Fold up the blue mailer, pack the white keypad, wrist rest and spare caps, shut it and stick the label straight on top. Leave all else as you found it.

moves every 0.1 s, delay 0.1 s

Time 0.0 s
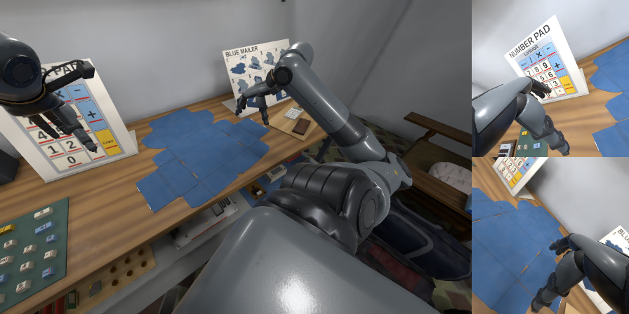C548 R512583375500600499419501559096t517487622i529606624m506607625r482607621e588581309 L402565324501600500581499442096t517513622i529394623m506393625r482393621e395531225 E446548

hold
E510500
E534501
E567502
E599503
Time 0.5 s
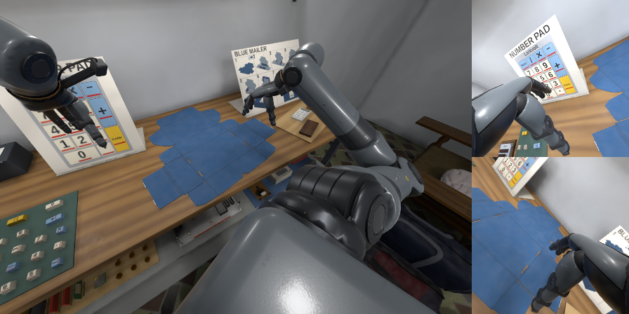C548 R524583373500600499424501565096t517487622i529606624m506607625r482607621e593581302 L410565331501600499576499435096t517513622i529394623m506393625r482393621e395530233 E450548

E621504
E628504
E617504
E592503
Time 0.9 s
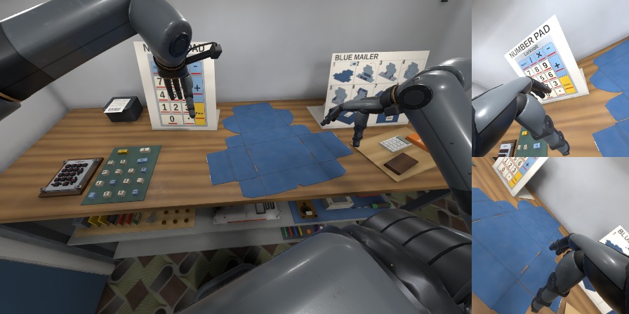C549 R589583343500600499465501594096t517487622i529606624m506607625r482607621e616580247 L470564361500600499535499406096t517513622i529394623m506393625r482393621e409530283 E479549

E556502
hold
hold
hold
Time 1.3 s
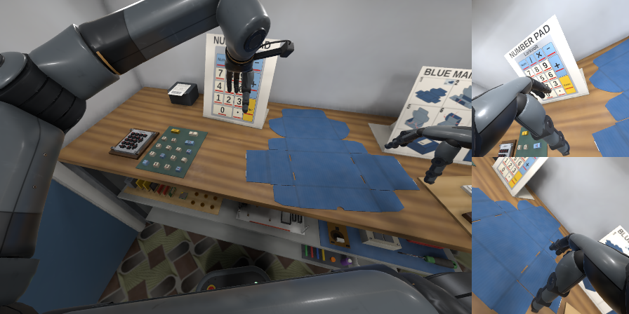C550 R614583317500600499489501599096t517487622i529606624m506607625r482607621e616580217 L503564364500600499511499401096t517513622i529394623m506393625r482393621e425530303 E494549

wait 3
R500499500 L500499500
R500496500e500496500 L500496500e500496500
R500489500e500489500 L500489500e500489500
R500482500e500482500 L500482499e500482500
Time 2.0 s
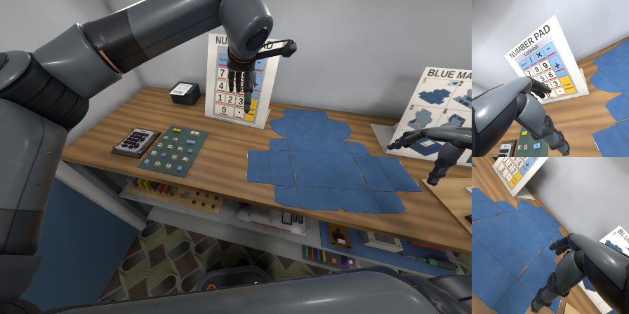C550 R615583316499600499490501599096t517487622i529606624m506607625r482607621e616580216 L504564364500600499510499401096t517513622i529394623m506393625r482393621e425530304 E494549

R500476499e501478501 L500476499e500478500
R500473499e501478502 L499473500e501477500
R500476500e501478501 L499476500e500478500
R499478500e500479500 L500479500e500479500
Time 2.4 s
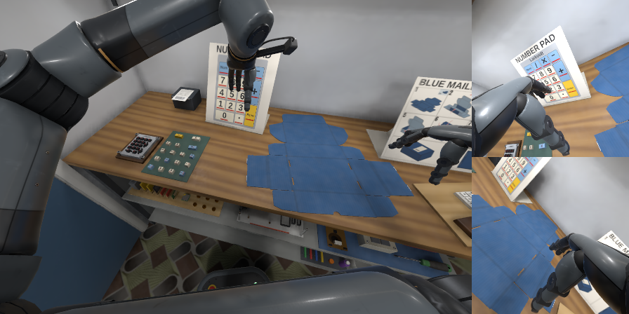C550 R615581316500600499490501599096t517487622i529606624m506607625r482607621e616580217 L504563364500600499510499401096t517513622i529394623m506393625r482393621e425529304 E494549

R499479500e500479500 L500479500e500479500
R500479500e500479500 L500479500e500478500
R500481500e500480499 L500480500e500479500
R500481500e500481500 L500481500e500481500
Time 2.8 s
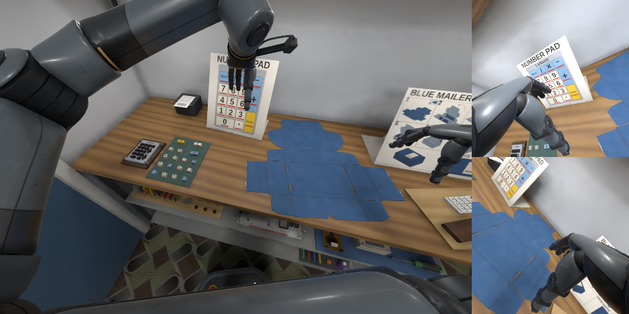C550 R615581316500600499490501599096t517487622i529606624m506607625r482607621e616580217 L504562364500600499510499401096t517513622i529394623m506393625r482393621e425529304 E494549

R500482500e499481499 L500482500e500482500
R500487500e498482497 L500487500e499484501
Le499490500
hold
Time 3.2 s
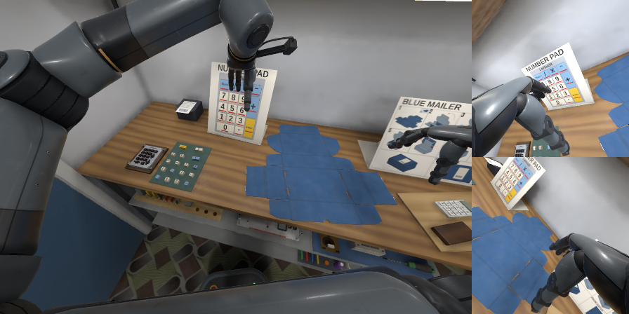C550 R615583316499600499490501599096t517487622i529606623m506607625r482607621e616580216 L504564364500600499510499401096t517513622i529394623m506393625r482393621e425530304 E494549

hold
hold
hold
hold
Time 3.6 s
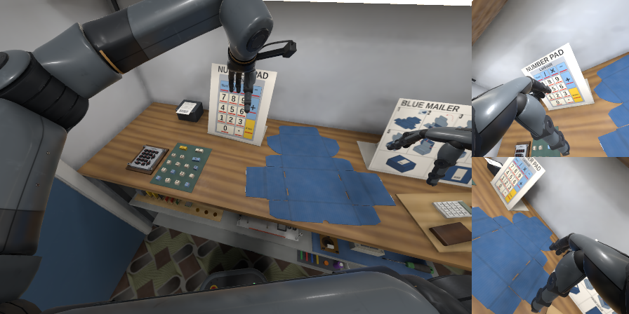C550 R615583316499600499490501599096t517487622i529606623m506607625r482607621e616580216 L504564364500600499510499401096t517513622i529394623m506393625r482393621e425530304 E494549

B498500505
R500499500 B494500513
B489500524
R499498499 L498499498 B484500534
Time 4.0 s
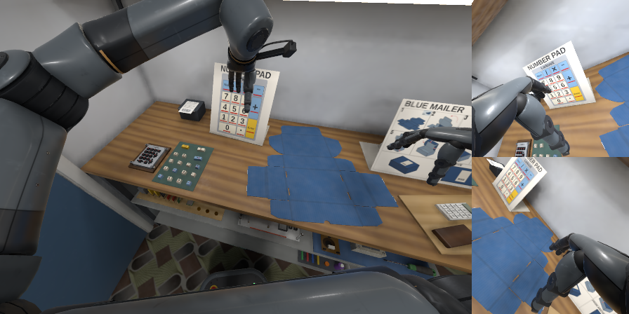C550 R615583316499600499490501599096t517487622i529606623m506607625r482607621e615580215 L504564364500600499510499401096t517513622i529394623m506393625r482393621e426530304 E494549

B480499542
R498499499 L498499498 B476499550
B472499556
B469498562
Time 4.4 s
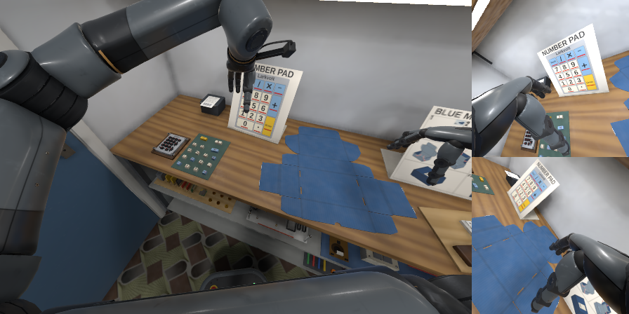C550 R615583316500600499490501599096t517487622i529606623m506607625r482607621e616580215 L504564364500600499510499401096t517513622i529394623m506393625r482393621e427530306 E494549

L500499499 B466498569
R499499499 B464497574
L499499499 B463497576
L499499499 B461497579
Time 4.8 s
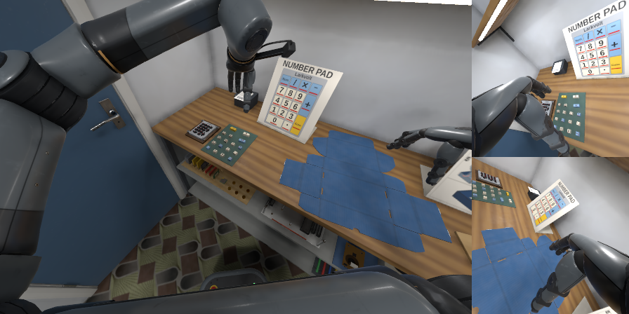C550 R614583316499600499490501599096t517487622i529606623m506607625r482607621e616580215 L503564364500600499510499401096t517513622i529394623m506393625r482393621e427530308 E494549

B460497579
R501500499 B460497580
B461497580
B462497577
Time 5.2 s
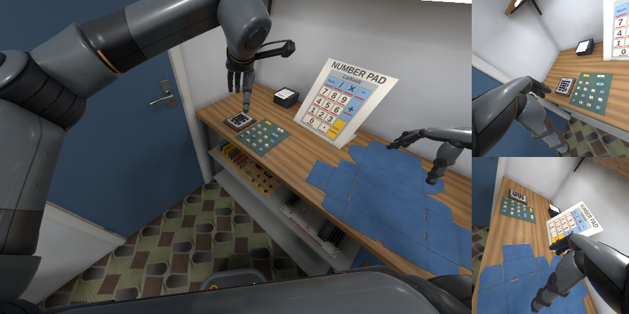C550 R614583316500600499490501599096t517487622i529606623m506607625r482607621e616580215 L503564364500600499510499401096t517513622i529394623m506393625r482393621e427530308 E494549

B463497575
B465497570
B468497565
B471498557
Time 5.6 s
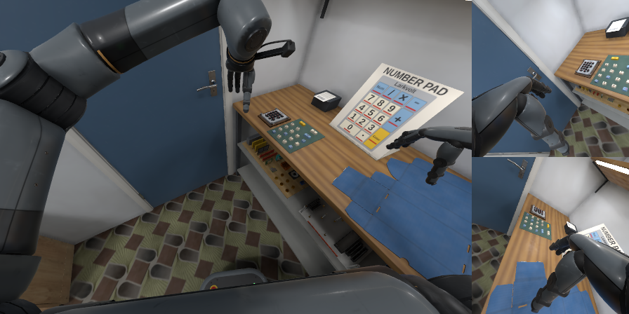C550 R614583316500600499490501599096t517487622i529606623m506607625r482607621e616580215 L503564364500600499510499401096t517513622i529394623m506393625r482393621e427530307 E494549

L501500501 B474498550
B477498543
R502501500 L502500501 B482499536
B486499527
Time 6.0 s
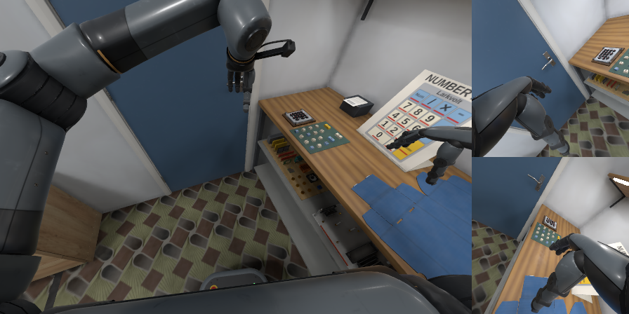C550 R614583316500600499490501599096t517487622i529606623m506607625r482607621e616580216 L503564364500600499510499401096t517513622i529394623m506393625r482393621e426530306 E494549

R501500500 B491499518
L501501501 B496499511
L501501501 B499499502
L501501501 B500499494
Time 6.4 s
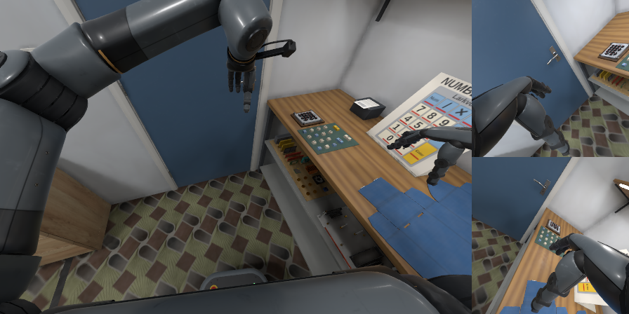C550 R615583316500600499490501599096t517487622i529606623m506607625r482607621e616580217 L504564364500600499510499401096t517513622i529394623m506393625r482393621e425530304 E494549

B500499485
B500499475
R502500498 L502499499 B499499467
R502500498 B499499459
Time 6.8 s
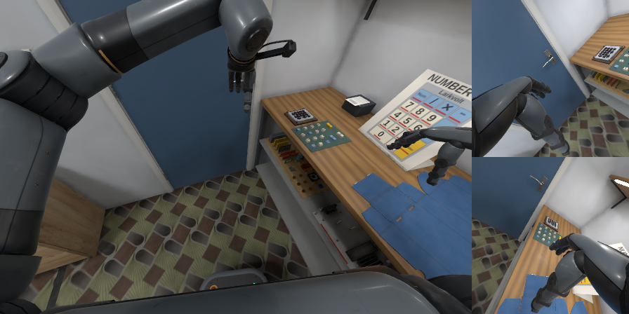C550 R615583316500600499490501599096t517487622i529606623m506607625r482607621e616580218 L504564364500600499510499401096t517513622i529394623m506393625r482393621e424530303 E494549

B499499452
B498499445
B498499440
L501499499 B498499434
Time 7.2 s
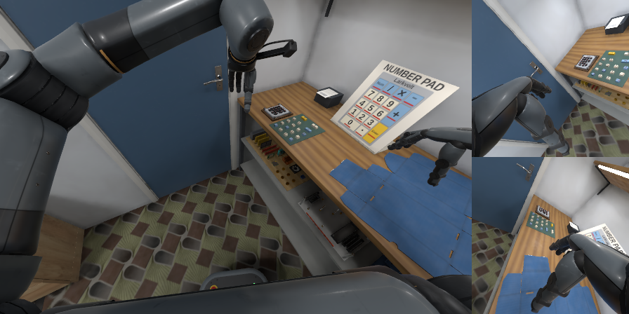C550 R615583316500600499490501599096t517487622i529606623m506607625r482607621e616580218 L504564364500600499510499401096t517513622i529394623m506393625r482393621e424530302 E494549

R501500499 B498499429
R501500499 L501500499 B498499425
B498499421
B497499419
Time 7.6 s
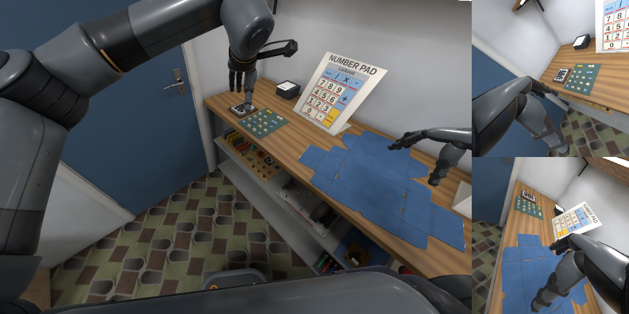C550 R615583315499600499490501599096t517487622i529606623m506607625r482607621e616580219 L504564364500600499510499401096t517513622i529394623m506393625r482393621e423530301 E494549

B497499417
B497499415
B497499415
B497499416
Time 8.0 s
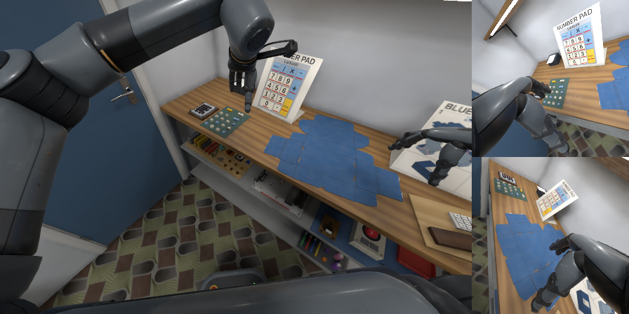C550 R615583315499600499490501599096t517487622i529606623m506607625r482607621e616580220 L504564364500600499510499401096t517513622i529394623m506393625r482393621e423530301 E494549

B497499418
B497499420
B497499424
B497499428
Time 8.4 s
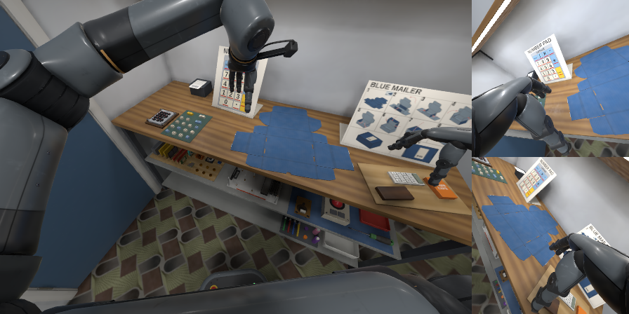C550 R615583315499600499490501599096t517487622i529606623m506607625r482607621e616580219 L504564364500600499510499401096t517513622i529394623m506393625r482393621e423530302 E494549

B497499433
B497499439
L499500500 B498499446
B498498452
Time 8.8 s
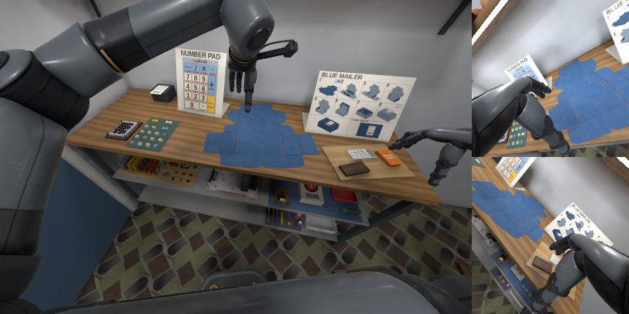C550 R615583316499600499490501599096t517487622i529606623m506607625r482607621e616580218 L504564364500600499510499401096t517513622i529394623m506393625r482393621e424530302 E494549

B498498460
R499500501 L498500500 B498498468
B498498476
B498498484
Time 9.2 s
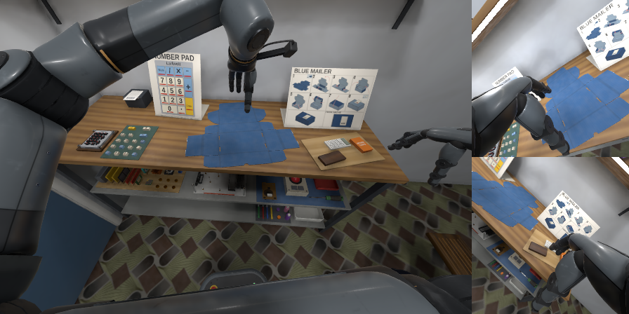C550 R615583316499600499490501599096t517487622i529606623m506607625r482607621e616580217 L504564364500600499510499401096t517513622i529394623m506393625r482393621e424530303 E494549

R498499501 L498500500 B499498492
hold
hold
hold
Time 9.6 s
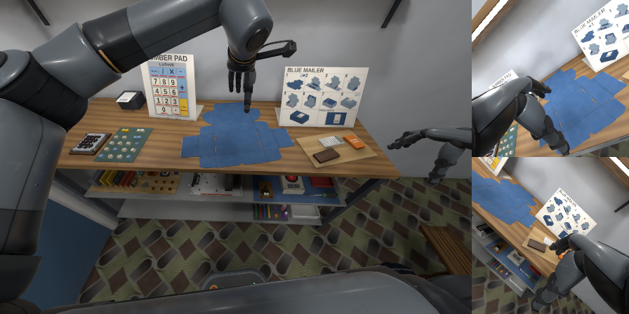C550 R615583316499600499490501599096t517487622i529606623m506607625r482607621e616580216 L504564364500600499510499401096t517513622i529394623m506393625r482393621e425530304 E494549

hold
R500500499
hold
hold
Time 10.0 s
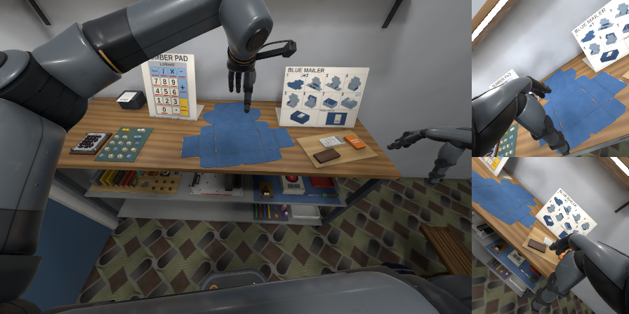C550 R615583316500600499490501599096t517487622i529606623m506607625r482607621e616580216 L504564364500600499510499401096t517513622i529394623m506393625r482393621e425530304 E494549

B500500500
hold
Lr501511502
Lr504542495
Lr505563468
Lr504550450
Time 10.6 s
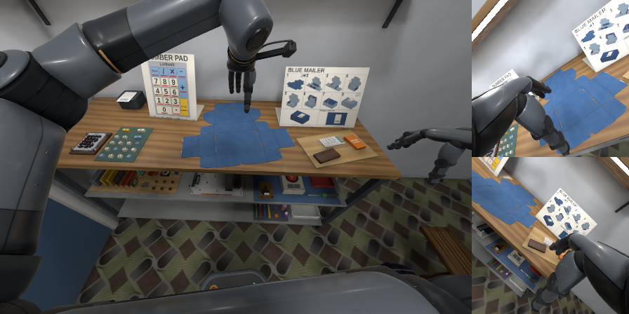C550 R615583316499600499490501599096t517487622i529606623m506607625r482607621e616580216 L504564364500600499510499401096t517513622i529394623m506393625r484410623e425530304 E494549

Lr501523457
hold
Lr500501493
Lr500499495
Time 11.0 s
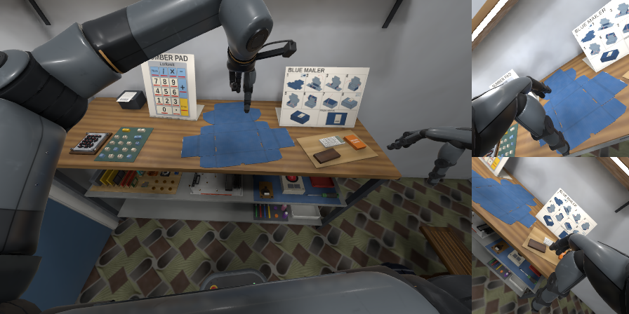C550 R615583316499600499490501599096t517487622i529606623m506607625r482607621e616580216 L504564364500600499510499401096t517513622i529394623m506393625r487461572e425530304 E494549

Rm500498500
Rm500481499r501490501
Rm500456486r504458495
Ri500499500m500445464r505437468
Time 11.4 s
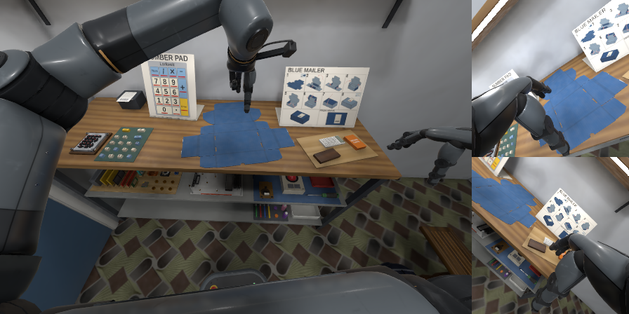C550 R615583316499600499490501599096t517487622i529606623m506601625r482604621e616580216 L504564364500600499510499401096t517513622i529394623m506393625r487460567e425530304 E494549

Rm500459458r503450449
Rm500483470r501478455
Rm500496487
Rm500499494r500500492
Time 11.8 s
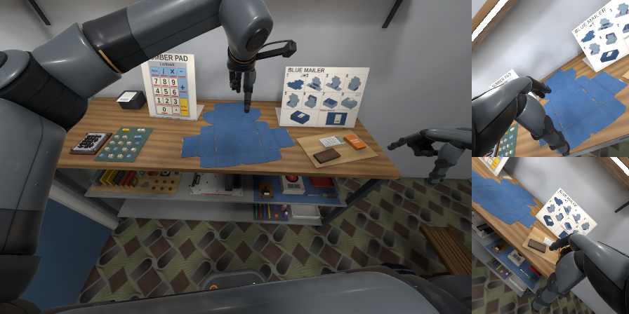C550 R615583316500600499490501599071t517487622i529605624m506544582r487540575e616580216 L504564364500600499510499401096t517513622i529394623m506393625r487460567e425530304 E494549

Rm500500495
hold
L503501499499500498500
L507502497497499494500
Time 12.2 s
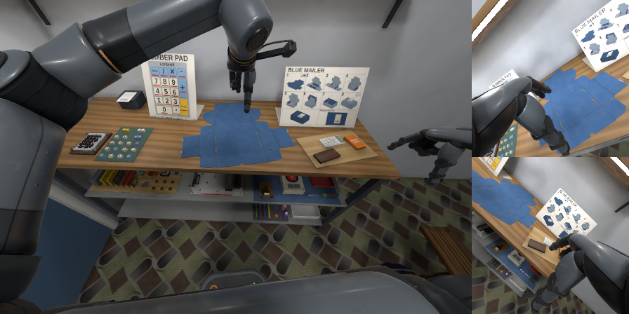C550 R615583316499600499490501599071t517487622i529605624m506544575r487540567e616580216 L504564364500600499510499401096t517513622i529394623m506393625r487460567e425530304 E494549

L511504494496498490500e499504501
L515505492494497487500e498502500
L520504490492495483500e499505501
L524502489489493479500e498507501
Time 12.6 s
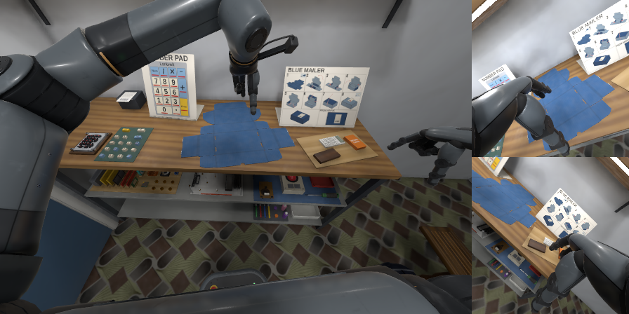C550 R615583316499600499490501599071t517487622i529605624m506544575r487540567e616580216 L509566362514599493513491401096t517513622i529394623m506393625r487460567e425531304 E494549

L527500487486492476500e497509501
L529497486484490473500e496510501
L530492486481487470500e496511501
L531485487477485468500e497511501
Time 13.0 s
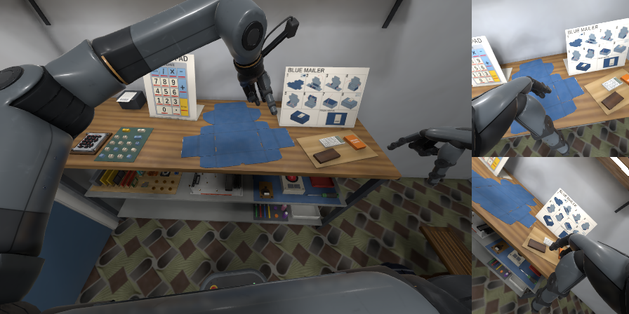C550 R615583316499600499490501599071t517487622i529605624m506544575r487540567e616580216 L522565356549585479518467407096t517513622i529394623m506393625r487460567e424535304 E494549

L530479490472483466500e496515501
L527472494468480464500e496515501
L522466501463477463500e494516500
L515462510459476463500e495517500
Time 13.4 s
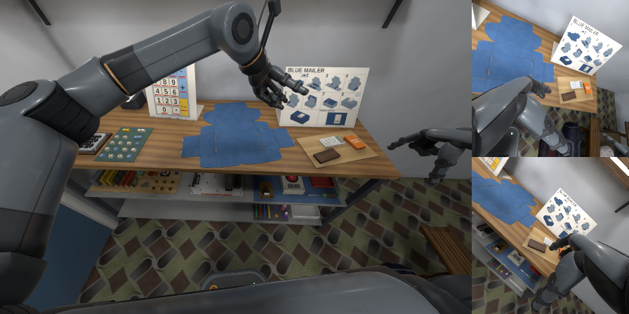C550 R615583316499600499490501599071t517487622i529605624m506544575r487540567e616580216 L537555351588539472512426434096t517513622i529394623m506393625r487460567e423540305 E494549

L507461519454475462500e493517499
L497462529449474462500e493520499
L487466540445474462500e494520499
L478474549441475462500e495521498
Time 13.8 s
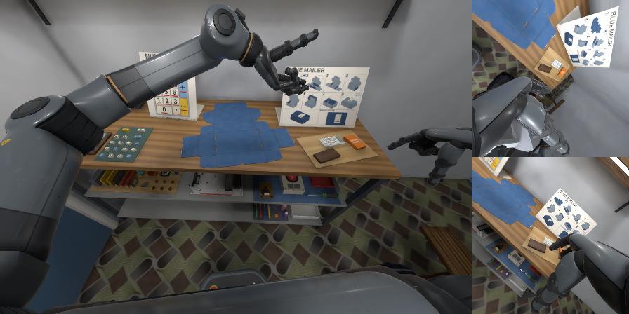C550 R615583316499600499490501599071t517487622i529605624m506544575r487540567e616580216 L541536360597476506476403495096t517513622i529394623m506393625r487460567e420547305 E494549

L469486556439476462500e495520498
L462499560437477461500e495522497
L456514561434478460500e495521497
L452529559434480460500e495522495
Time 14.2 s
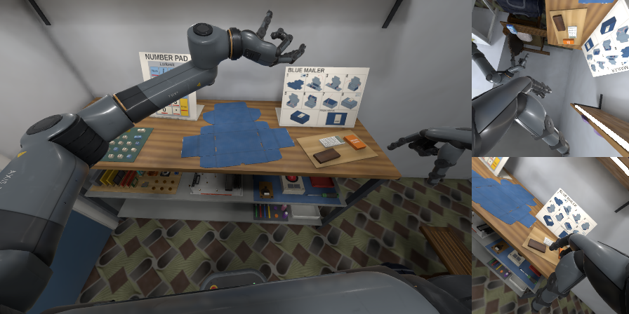C550 R615583316499600499490501599071t517487622i529605624m506544575r487540567e616580216 L527529386563465570423457547096t517513622i529394623m506393625r487460567e419555304 E494549

L448543556434479459500e494520495
L447554553436476459500
L447562547441473463500
L450567537447471469500
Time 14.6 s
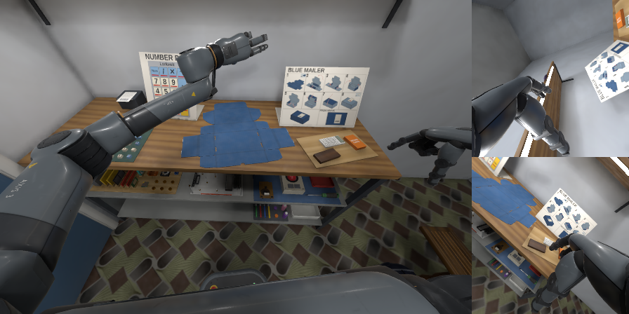C550 R615583316500600499490501599071t517487622i529605624m506544575r487540567e616580216 L504548411530524592414549515096t517513622i529394623m506393625r487460567e417563302 E494549

L455571524450471473500
L462573510452472475500
L467574498453474477500
L473571488456476480500
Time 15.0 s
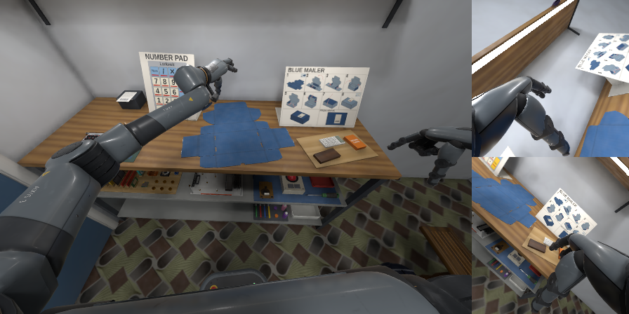C550 R615583316500600499490501599071t517487622i529605624m506544575r487540567e616580216 L484580421519577561451561437096t517513622i529394623m506393625r487460567e418569301 E494549

L475561481462478487500
L470545479471482496500e499511497
L463528481480487504500e495509495
L458517483485491509500e493506495
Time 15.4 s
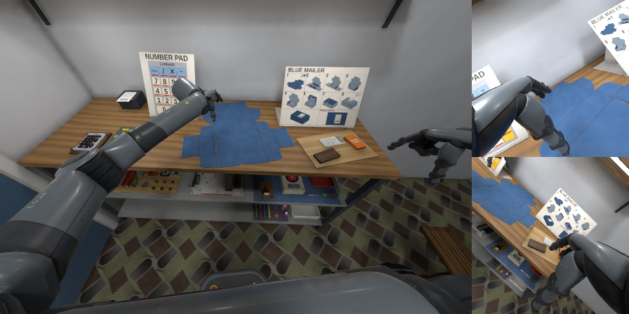C550 R615583316499600499490501599071t517487622i529605624m506544575r487540567e616580216 L473608413524595517488521403096t517513622i529394623m506393625r487460567e418574299 E494549

L457510485488494511500e493505495
L459506485490495511500e493505495
L464504486491496510500e494504495
L471503488493497508500e495503496
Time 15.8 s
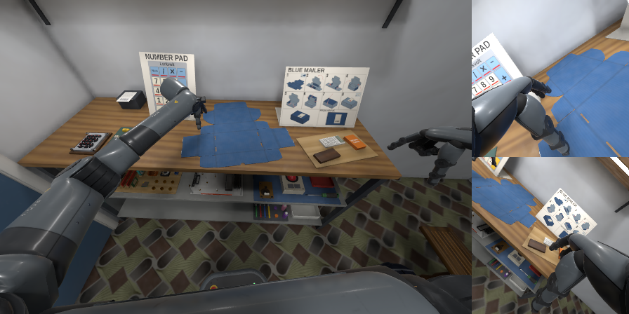C550 R615583316499600499490501599071t517487622i529605624m506544575r487540567e616580216 L454614405511599500498500400096t517513622i529394623m506393625r487460567e415577297 E494549

L476502489494497506500e495502497
L482501492495498505500e497501497
L487501494497499503500
L494500497498499502500
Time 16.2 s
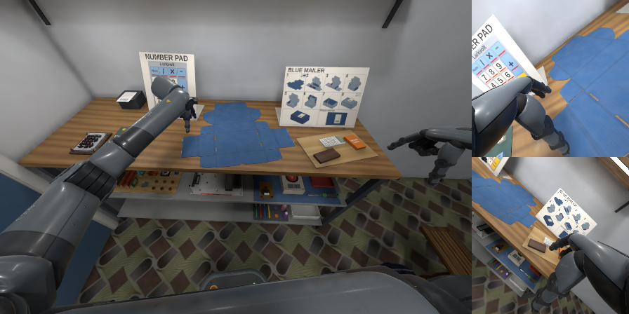C550 R615583316499600499490501599071t517487622i529605624m506544575r487540567e616580216 L443615400502600491503491400096t517513622i529394623m506393625r487460567e413579295 E494549

hold
hold
L500500500
hold
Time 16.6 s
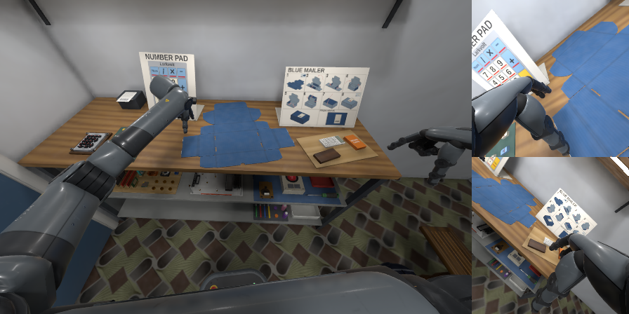C550 R615583316499600499490501599071t517487622i529605624m506544575r487540567e616580216 L442615399500599489504489401096t517513622i529394623m506393625r487460567e413578295 E494549

hold
R500501502500500501500
R501503505500501502500
R502507510501502504500e499508508
R502510515502502506500e498514513
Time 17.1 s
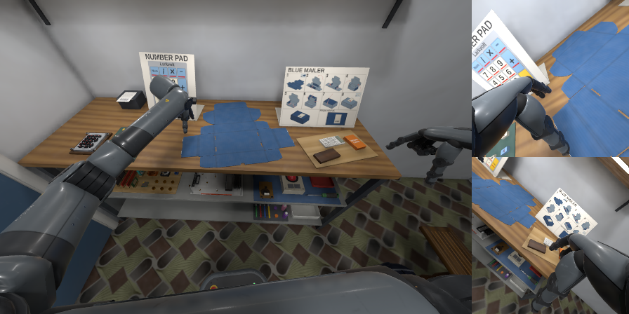C550 R615584318497600499491501600071t517487622i529605624m506544575r487540567e616580217 L442615399500599489504489401096t517513622i529394623m506393625r487460567e413578295 E494549

R502514520501502508500e498515517
R501517525501502509500e498516522
R498521531501502510500e497517526
R494524536500503511500e495518530
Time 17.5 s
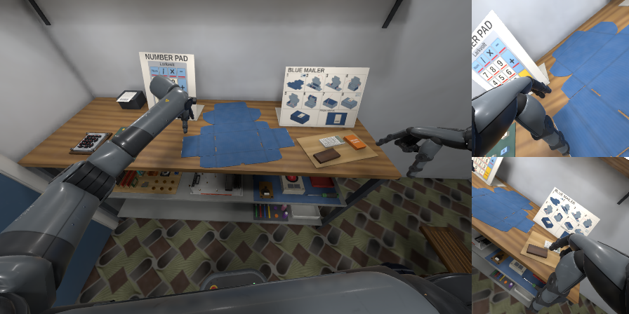C550 R615590327485599501494498600071t517487622i529605624m506544575r487540567e615586224 L442615399500599489504489401096t517513622i529394623m506393625r487460567e413578295 E494549

R490527541500503511500e493518535
R484529546499501511500e492518538
R477531549498500510500e490516543
R471531552497500508500e488513545
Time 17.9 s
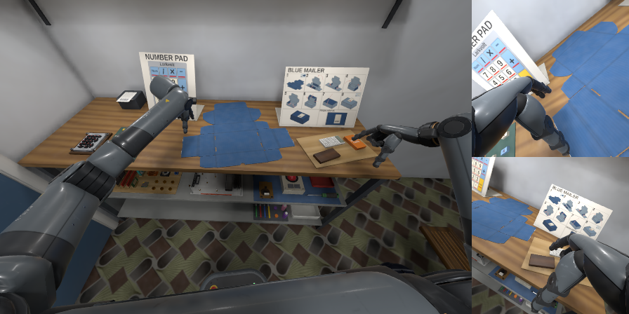C550 R609603346468595499496500600071t517487622i529605624m506544575r487540567e613594240 L442615399500599489504489401096t517513622i529394623m506393625r487460567e413578295 E494549

R464530554497499506500e486510548
R458527554496498504500e484506549
R454524553496498502500
R452521551496497500500
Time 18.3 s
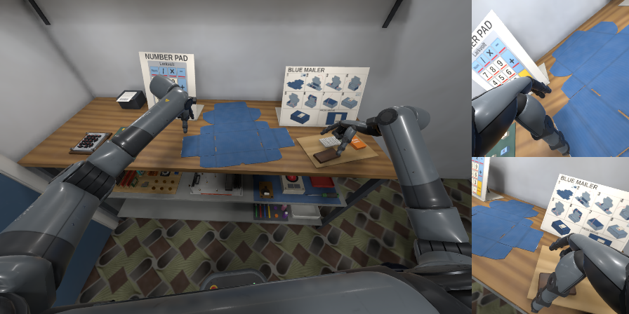C550 R592615369460591492493506600071t517487622i529605624m506544575r487540567e607598261 L442615399500599489504489401096t517513622i529394623m506393625r487460567e413578295 E494549

R451517548497497497500
R452512544498497494500e478488544
R456507541499497492500e480483541
R462503537500498490500e479482539
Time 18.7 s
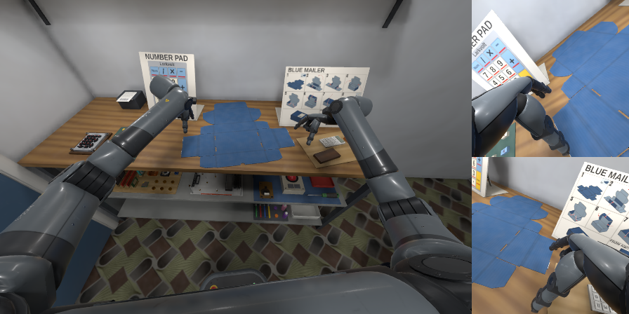C550 R571622389466593484488513599071t517487622i529605624m506544575r487540567e598595282 L442615399500599489504489401096t517513622i529394623m506393625r487460567e413579295 E494549

R467499534501498489500e479480535
R472494531502498488500e480478531
R479491528502499488500e482478525
R484489524503500489500e484480522
